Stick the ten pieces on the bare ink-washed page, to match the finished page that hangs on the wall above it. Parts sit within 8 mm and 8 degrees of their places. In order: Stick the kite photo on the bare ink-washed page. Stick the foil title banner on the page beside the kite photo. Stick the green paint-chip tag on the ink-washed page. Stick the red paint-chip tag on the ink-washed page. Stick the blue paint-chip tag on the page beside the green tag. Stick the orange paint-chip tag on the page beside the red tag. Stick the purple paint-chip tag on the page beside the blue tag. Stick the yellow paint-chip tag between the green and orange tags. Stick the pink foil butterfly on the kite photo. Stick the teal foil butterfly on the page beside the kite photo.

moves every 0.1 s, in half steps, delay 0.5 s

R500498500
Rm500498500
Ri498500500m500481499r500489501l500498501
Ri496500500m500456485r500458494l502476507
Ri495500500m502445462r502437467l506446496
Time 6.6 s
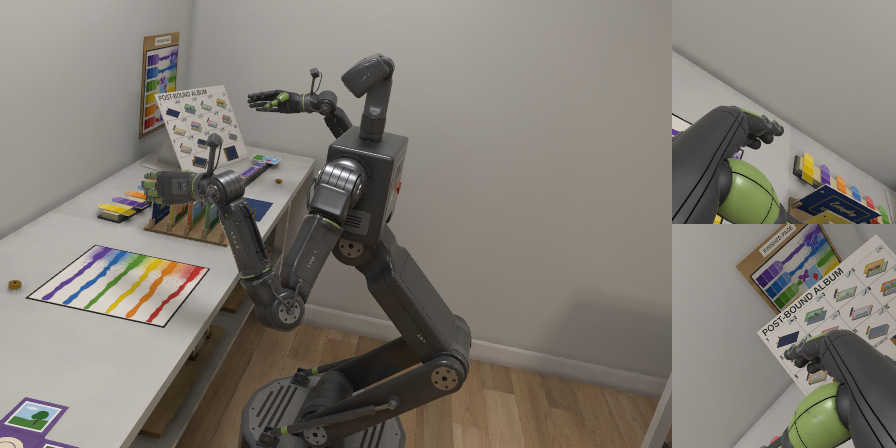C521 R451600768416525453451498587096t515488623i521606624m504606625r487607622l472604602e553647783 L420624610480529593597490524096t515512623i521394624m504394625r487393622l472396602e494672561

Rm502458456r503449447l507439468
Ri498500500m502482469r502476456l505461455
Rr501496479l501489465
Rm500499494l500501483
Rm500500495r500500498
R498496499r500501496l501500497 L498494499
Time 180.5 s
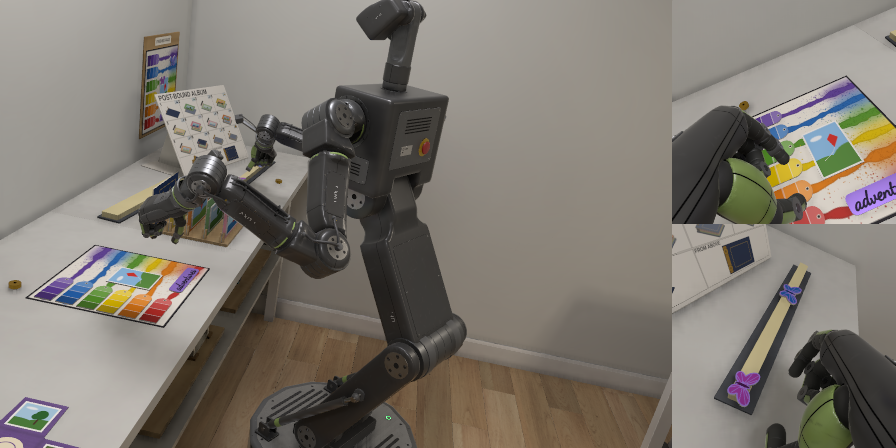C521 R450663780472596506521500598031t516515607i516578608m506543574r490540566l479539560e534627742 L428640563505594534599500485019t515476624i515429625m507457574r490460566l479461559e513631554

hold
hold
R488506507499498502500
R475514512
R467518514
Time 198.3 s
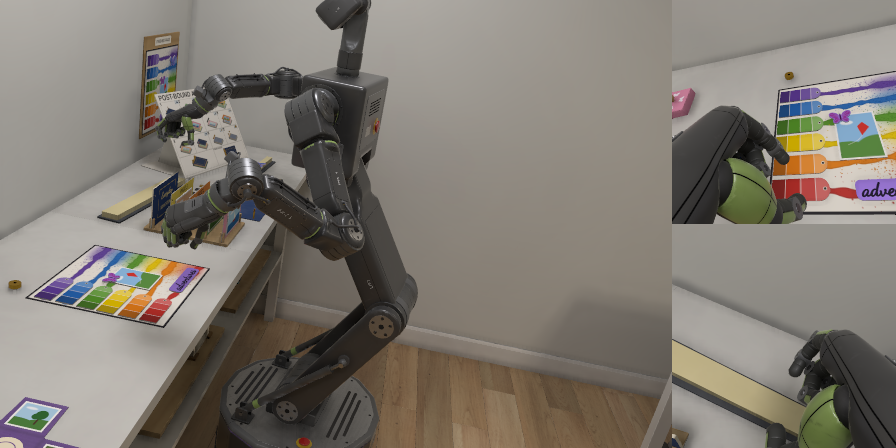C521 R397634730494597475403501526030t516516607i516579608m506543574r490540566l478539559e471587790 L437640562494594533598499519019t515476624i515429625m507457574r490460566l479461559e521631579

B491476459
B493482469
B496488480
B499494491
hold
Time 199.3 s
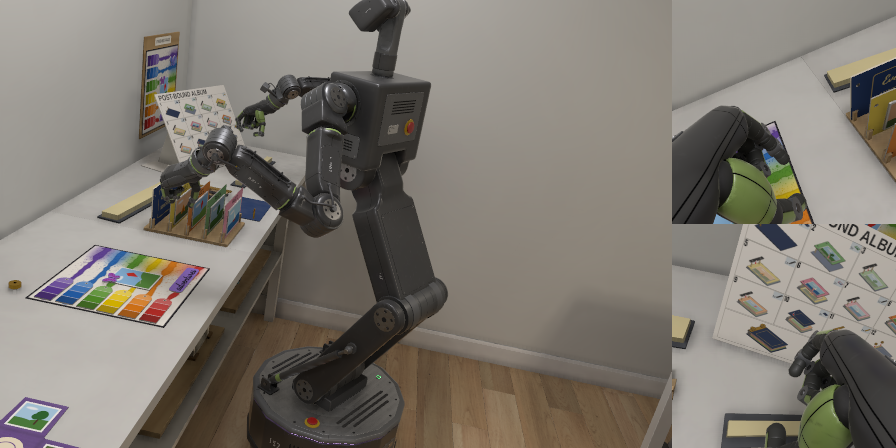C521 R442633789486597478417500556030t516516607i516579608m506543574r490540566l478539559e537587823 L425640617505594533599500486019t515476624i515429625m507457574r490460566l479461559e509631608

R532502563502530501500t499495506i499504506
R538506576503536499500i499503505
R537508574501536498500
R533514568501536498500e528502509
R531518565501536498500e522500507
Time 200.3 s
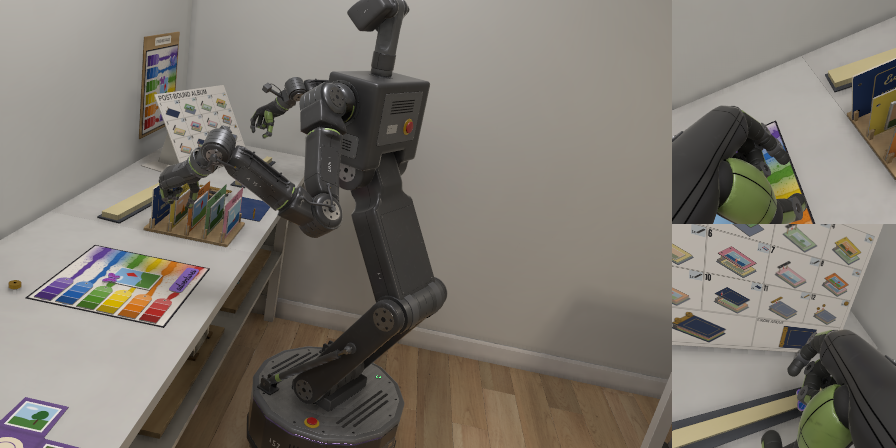C521 R450636808481597485440500580037t515511613i515583614m506543574r490540566l478539559e545588826 L424640617505594534599500486019t515476624i515429625m507457574r490460566l479461559e509631608

R521540541502536497500
R519544537501536498500e488516492
R518548531501536498500
R514550526501536498500
R511556522501536498500
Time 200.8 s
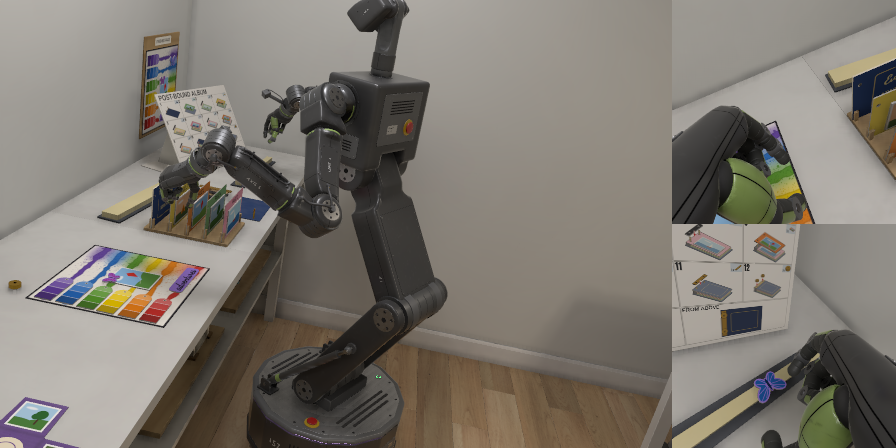C521 R458645824479597494474500596037t515511613i515583614m506543574r490540566l478539559e548592826 L424640617505594534599500486019t515476624i515429625m507457574r490460566l479461559e509631608

R509554516501532498500
R507548507501528498500
R505530503500518500500
hold
hold
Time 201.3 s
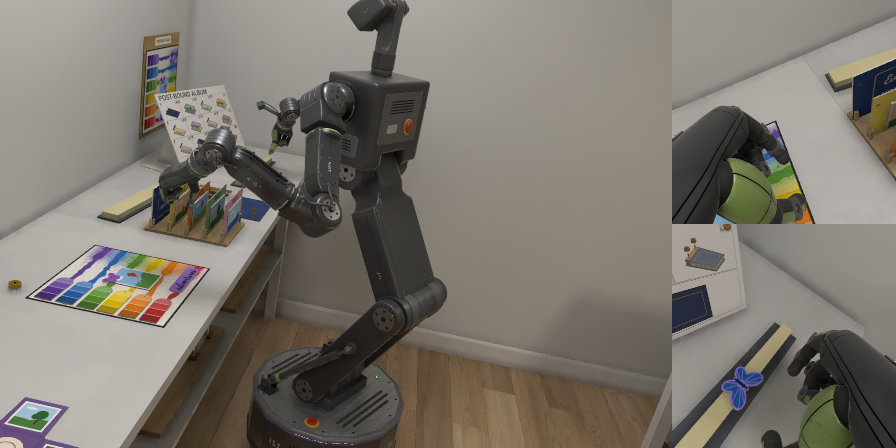C521 R461658832479598501504500600037t515511613i515583614m506543574r490540566l478539559e545597824 L424640617505594534599500486019t515476624i515429625m507457574r490460566l479461559e509631608

hold
R486504507
R468512512497500501500e470498487
R459514514
R462512513
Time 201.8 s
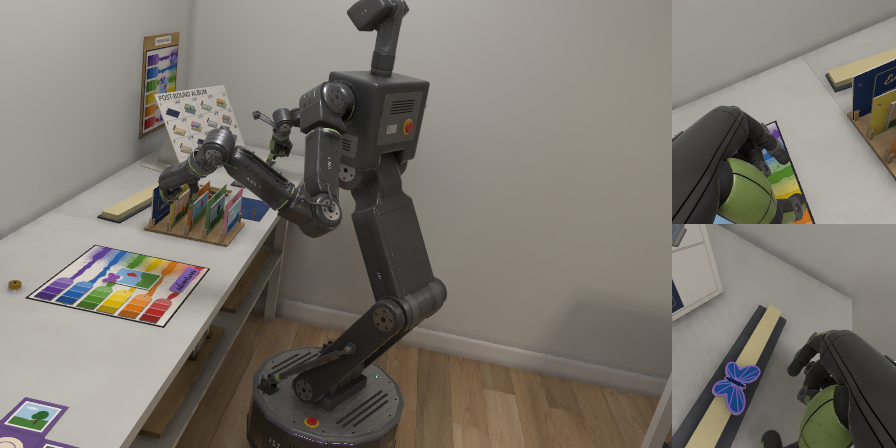C521 R462666834480598504521500598037t515511613i515583614m506543574r490540566l478539559e540603820 L424640617505594534599500486019t515476624i515429625m507457574r490460566l479461559e509631608

R479516510
R497518505
R504518505
R506514506
hold
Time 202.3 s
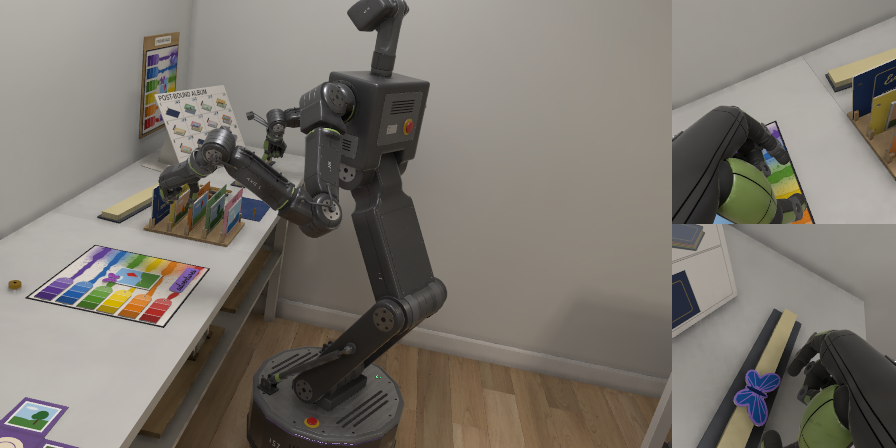C521 R455669836481598503521501598037t515511613i515583614m506543574r490540566l478539559e535603817 L424640617505594534599500486019t515476624i515429625m507457574r490460566l479461559e509631608

R505508503498500499500
Ri500501501
hold
Rt501505496i501496495
R503508499t501506494i501496494
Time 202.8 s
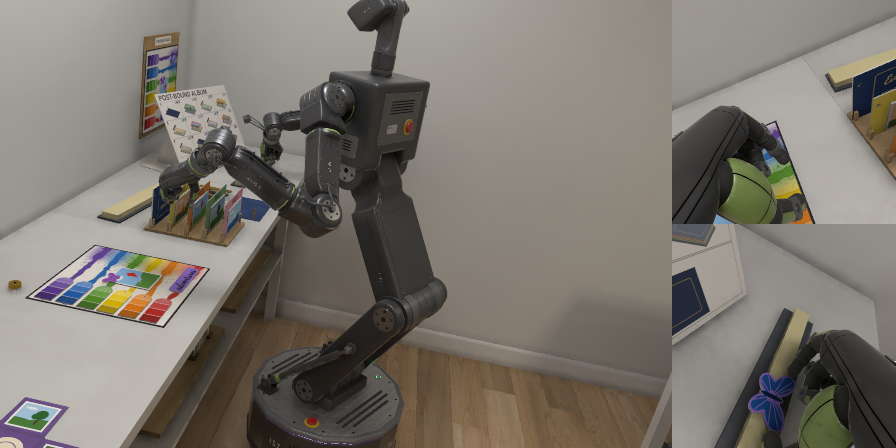C521 R454672837480598503520501598037t515510613i515582614m506543574r490540566l478539559e532605815 L424640617505594534599500486019t515476624i515429625m507457574r490460566l479461559e509631608

R501506498
Rt499500501i499499501
Rt499503503i500495502m500500498r500500498l500500499
R501500498t499504502i500494501m500500497r500500497l501500497
R501502498t500504499i501495498m500500497
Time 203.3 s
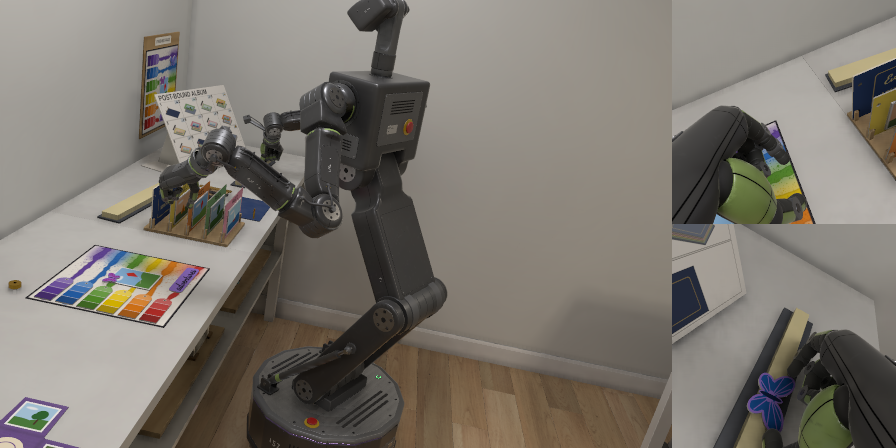C521 R454673837481598502520502598032t516514610i516579609m506543574r490540566l478539559e532605815 L424640617505594534599500486019t515476624i515429625m507457574r490460566l479461559e509631608

Rm500500497r500501497
Rl500501499
hold
hold
R501488498
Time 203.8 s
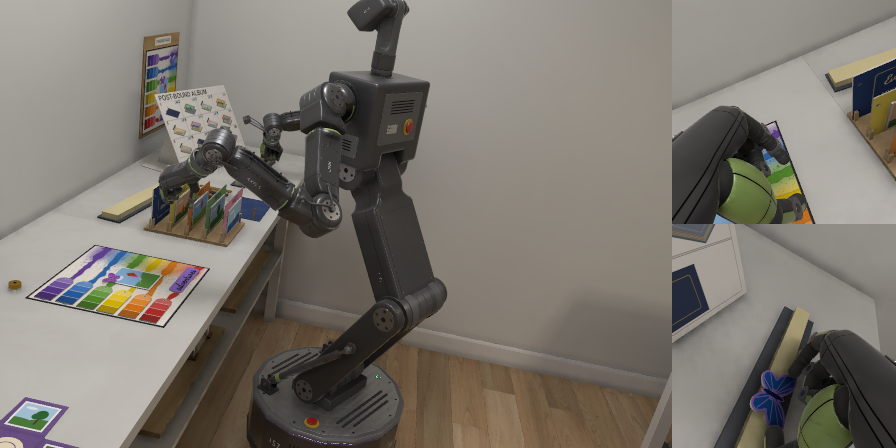C521 R454673837480598503521502598032t515514611i516579610m506543572r490540564l479539557e532605815 L424640617505594534599500486019t515476624i515429625m507457574r490460566l479461559e509631608

R501476498
R502468501t500505499m500500499
R504468501500498500500t500506499i500494499r500500499l500500499
R501468498502486501500i501493498m500500498r500501498
R499468494503472499500t500508498i501492498l500500498e523478520
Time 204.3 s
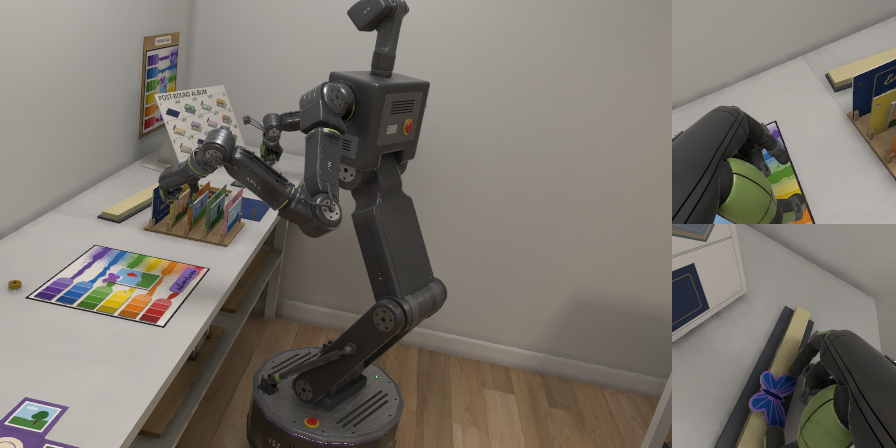C521 R454673837481598502521502598032t515514609i516579609m506543569r490541561l479540556e532605815 L424640617505594534599500486019t515476624i515429625m507457574r490460566l479461559e509631608

R500470490503466499500m500501498r500501498e526476522
R498472484500464500500e525480520
R498474482499466502500t500510498i501490497m500501498r500500498l500501499e525484517
R496476481499466502500
R494478477500464500500t501511498i502489497m500500498r500501498l501501498
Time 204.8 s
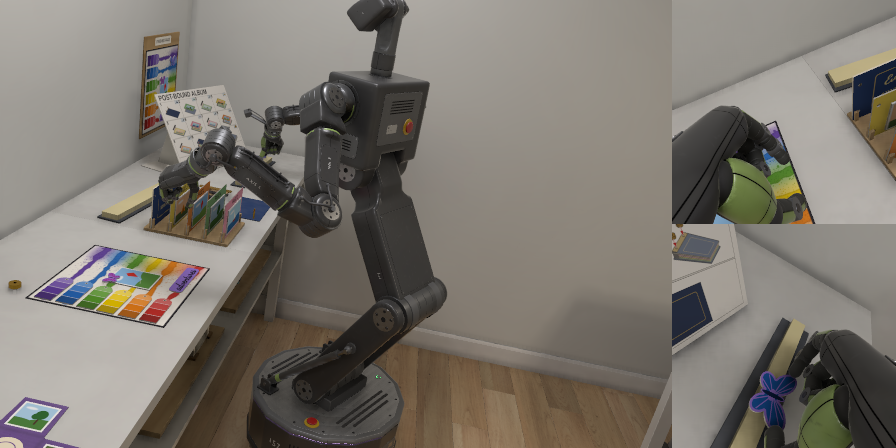C521 R453666837480598502514501599032t515514609i516579609m506544568r490541560l478540555e534603817 L424640617505594534599500486019t515476624i515429625m507457574r490460566l479461559e509631608

R492478473498464499500
R492482468497466501500
R492484466499466502500i501489497m500500498r500500499l500500499
R492484466500464500500
R491484463500464500500e504486505
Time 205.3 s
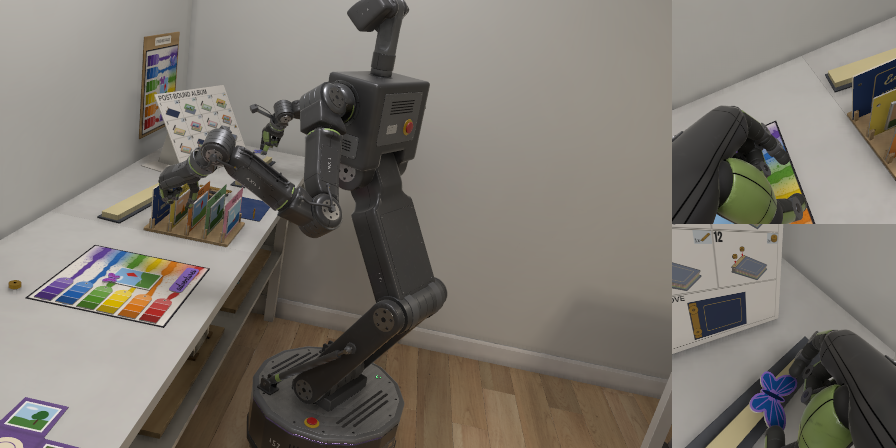C521 R452658831481598496478500598033t515514609i516579609m506545565r490542558l478541552e541597822 L424640617505594534599500486019t515476624i515429625m507457574r490460566l479461559e509631608

R489488459499466502500e502486504
R489490456497466501500
R488492453498466499500
R488492451500464500500
R486494449499464502500
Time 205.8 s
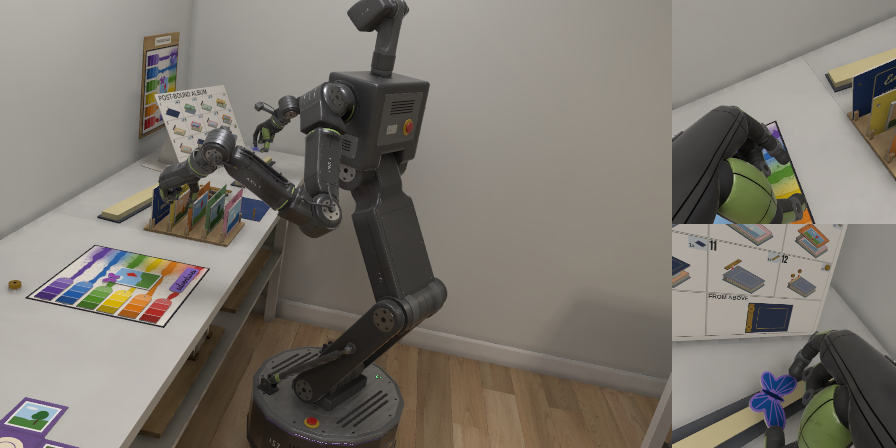C521 R449654822483598490448500585033t515514609i516579609m506545562r490543556l478541551e544594824 L424640617505594534599500486019t515476624i515429625m507457574r490460566l479461559e509631608

R486496449499468502500
R492498468500480500500
hold
hold
hold
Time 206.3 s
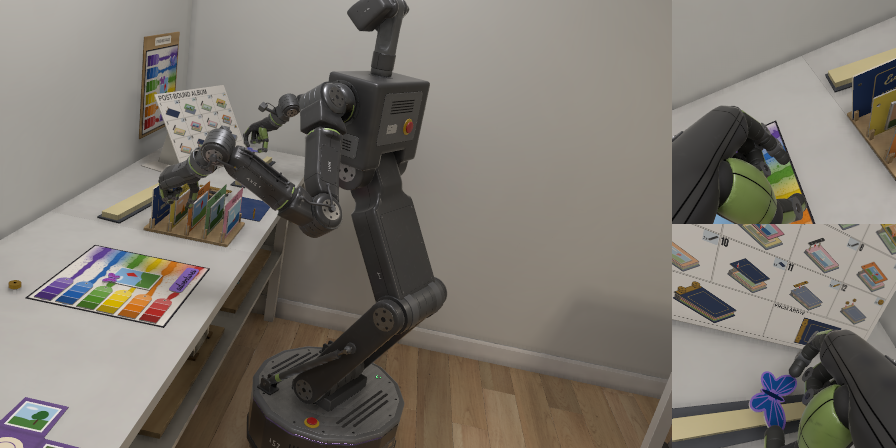C521 R445652809487598485423500564033t515514609i516579609m506545562r490543556l478541551e543593824 L424640617505594534599500486019t515476624i515429625m507457574r490460566l479461559e509631608

hold
hold
B501503506
B503508515
B505515527
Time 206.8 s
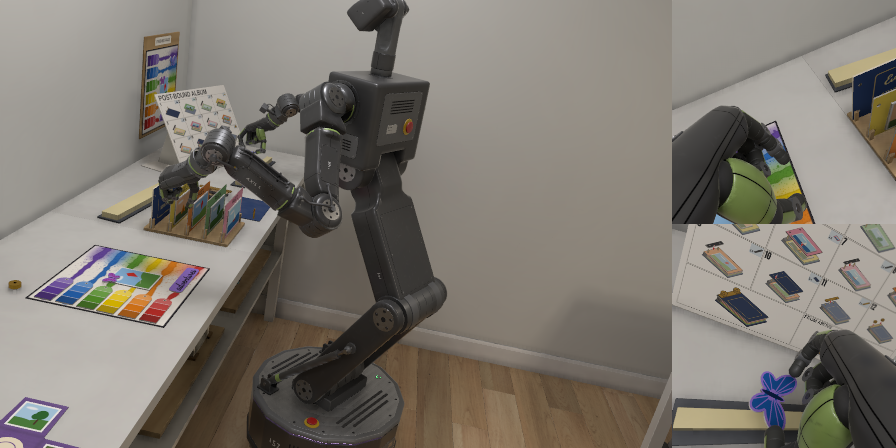C521 R444652805489598484418500557033t515514609i516579609m506545562r490543556l478541551e542593824 L424640617505594534599500486019t515476624i515429625m507457574r490460566l479461559e509631608

B507520537
B509526547
B510530555
B511534563
B512538570
B513540574
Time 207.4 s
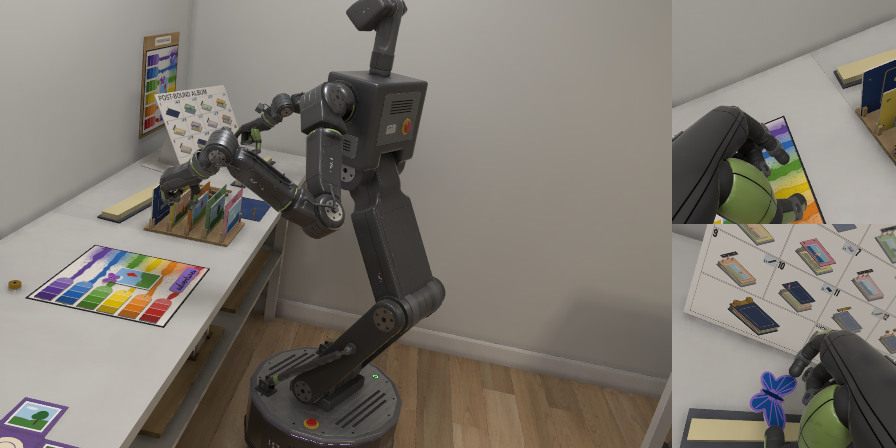C521 R435652797489598483415500552033t515514609i516579609m506545562r490543556l478541551e528593820 L426639608503594534600500491019t515476624i515429625m507457574r490460566l479461559e511631603

B513542578
B513544580
B513544580
B513543580
B512541576
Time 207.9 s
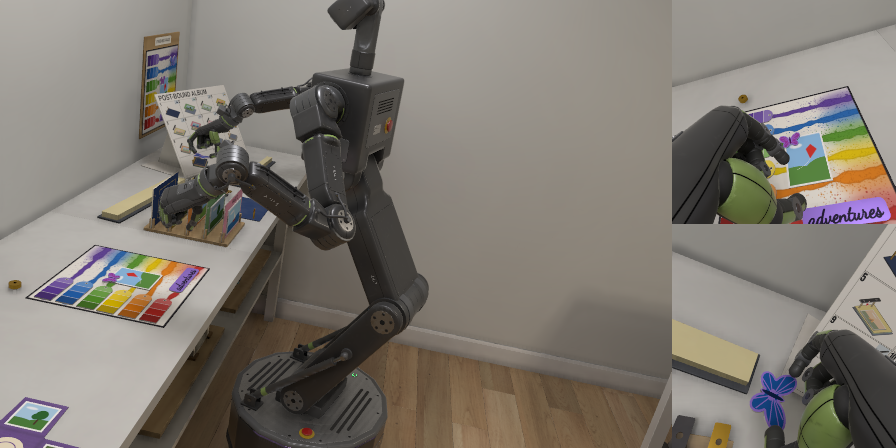C521 R405652764493598481406500534033t515514609i516579609m506545562r490543556l478541551e495593807 L433640577497594534599500511019t515476624i515429625m507457574r490460566l479461559e517631590

B512539572
B511535566
B510531559
B509527550
B508523541
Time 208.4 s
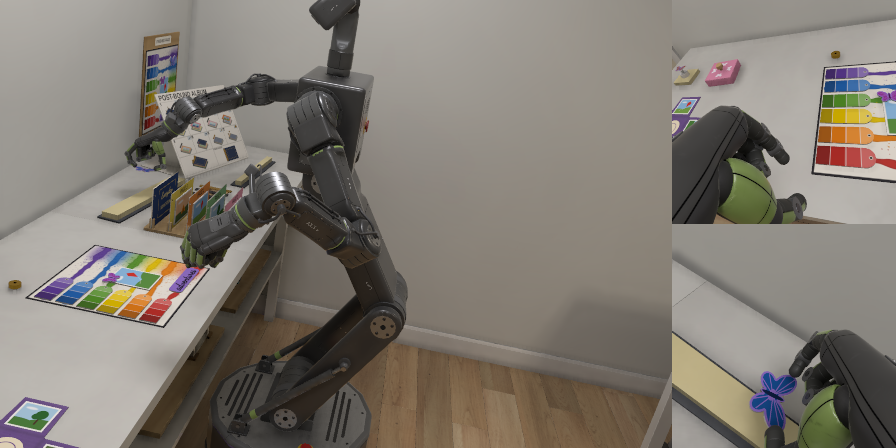C521 R374652705499598481400500505033t515514609i516579609m506545562r490543556l478541551e448593773 L455640535487594532592499540019t515476624i515429625m507457574r490460566l479461559e533631572

B506517531
B504511521
B502505509
hold
hold
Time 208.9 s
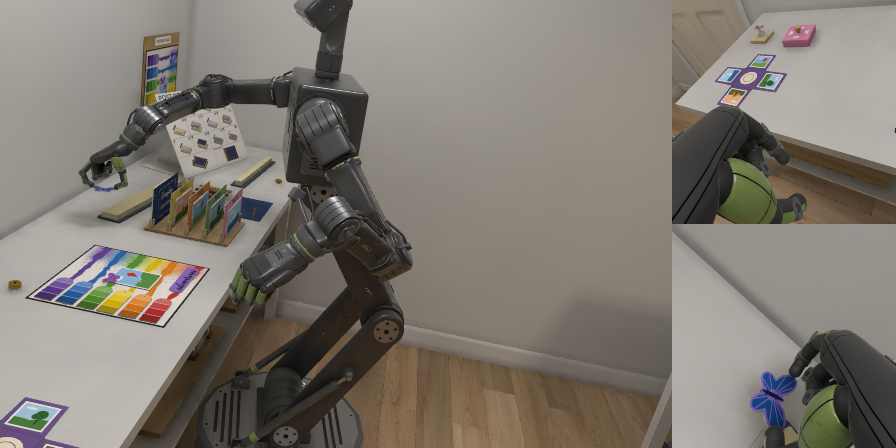C521 R363652653504598481402500482033t515514609i516579609m506545562r490543556l478541551e419593737 L482640507480594527580500560019t515476624i515429625m507457574r490460566l479461559e548631561

hold
hold
hold
hold
hold
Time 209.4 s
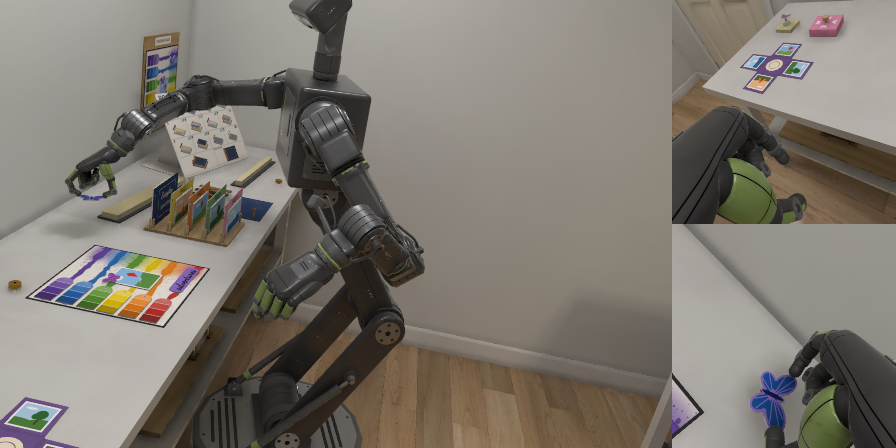C521 R362652639505598481403500475033t515514609i516579609m506545562r490543556l478541551e412593725 L491640501478594526576500565019t515476624i515429625m507457574r490460566l479461559e553631559

hold
R514500483500486500500
R526500462500472500500
R531502451500464500500t500511498
R529504454498464499500
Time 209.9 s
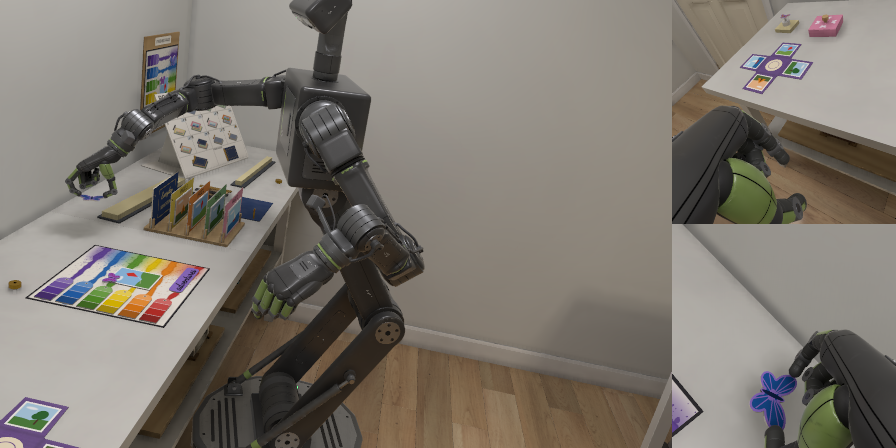C521 R362652638505598481403500475033t515514609i516579609m506545562r490543556l478541551e412593725 L491640500478594526576500565019t515476624i515429625m507457574r490460566l479461559e553631559

R526506457497466501500
R526508462497466501500
R526512465500466500500e492496476
R524514465500466500500
R521514466500466500500
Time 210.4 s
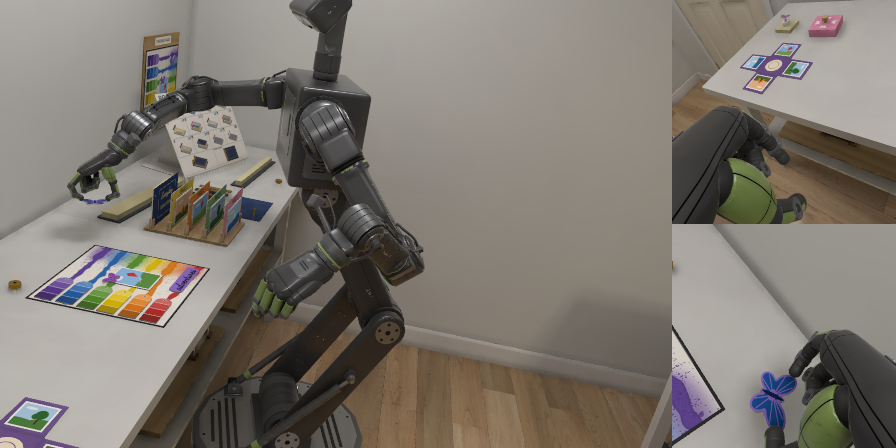C521 R367653630509598483410500456033t515514609i516579609m506545562r490543556l478541551e411593721 L491640500478594526576500565019t515476624i515429625m507457574r490460566l479461559e553631559

R520518470498464499500
R519520472498464499500
R517522475500466500500
R516524477500466500500
R515526481500464500500
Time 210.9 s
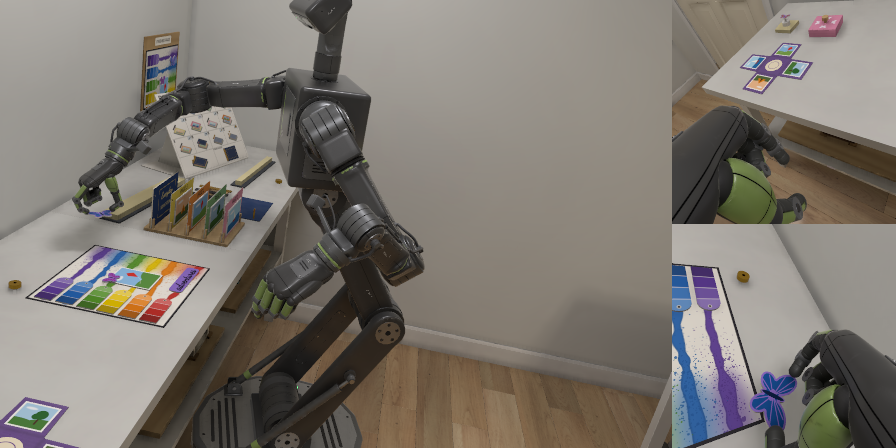C521 R373656621513598485426500433033t515514609i516579609m506545562r490543556l478541551e409593715 L491640500478594526576500565019t515476624i515429625m507457574r490460566l479461559e553631559

R514530483500464500500
R510532485499464502500
R507534490497464501500
R506532494498468499500
R504520498500480500500
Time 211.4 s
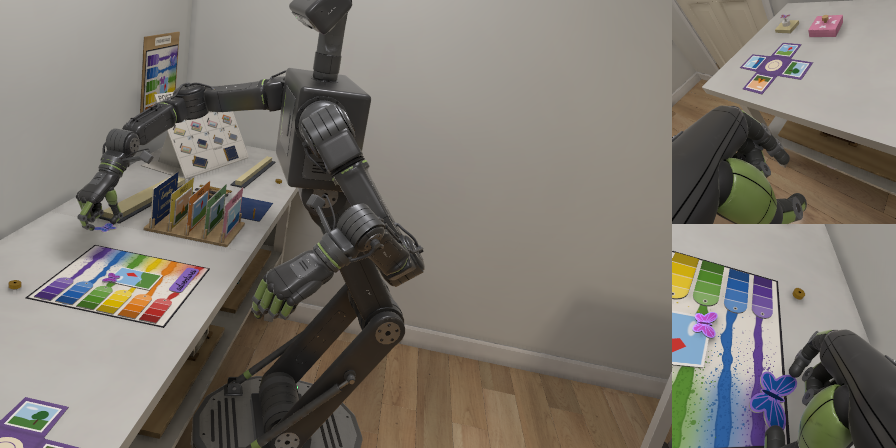C521 R378663612518598491454500411033t515514609i516579609m506545562r490543556l478541551e409598705 L491640500478594526576500565019t515476624i515429625m507457574r490460566l479461559e553631559

hold
hold
hold
hold
R498512499
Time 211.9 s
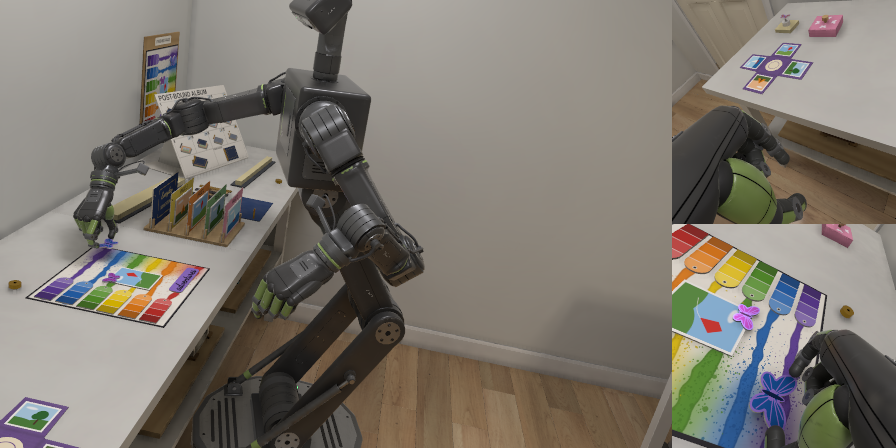C521 R380672609520598496482500402033t515514609i516579609m506545562r490543556l478541551e411606696 L491640500478594526576500565019t515476624i515429625m507457574r490460566l479461559e553631559

R498528496499498502500
R501530496e506512480
R500522500
R502516501500500500500
R502516504
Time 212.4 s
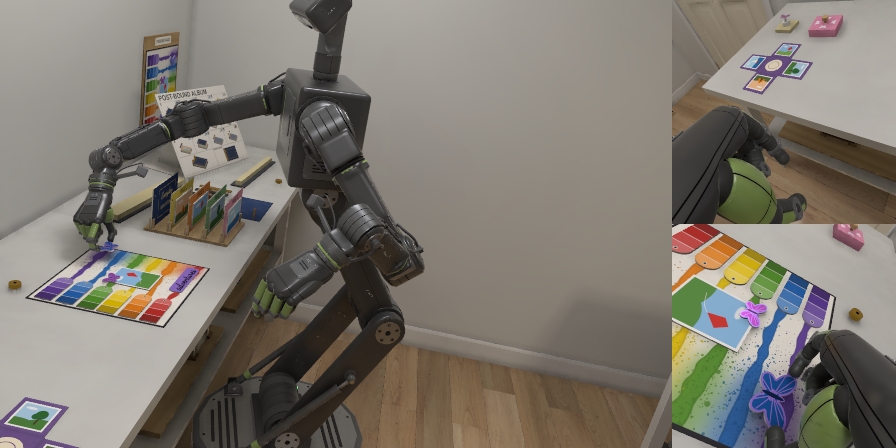C521 R380672609520598497484500401033t515514609i516579609m506545562r490543556l478541551e412607695 L491640500478594526576500565019t515476624i515429625m507457574r490460566l479461559e553631559

hold
R501510503
hold
hold
R502506504t499509499i501492499
